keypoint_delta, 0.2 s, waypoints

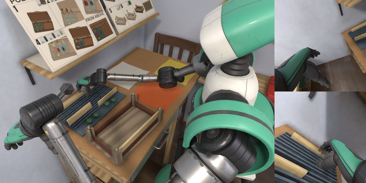R -302 700 808, -19 97 14, -80 -23 55, 31, tips 12 30 124, 21 77 126, 4 76 125, -13 77 121, -27 79 110. L -288 474 316, 0 100 0, 94 0 -33, 96, tips 15 12 123, 21 -106 124, 4 -106 125, -13 -107 122, -28 -104 102. Base. Camera 1585, 0 65 76, 100 0 0

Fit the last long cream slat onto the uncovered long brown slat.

R474509519499501500499500500t500500500i500500500r500500500l500500500 L500500500500500500500501500 B500500500
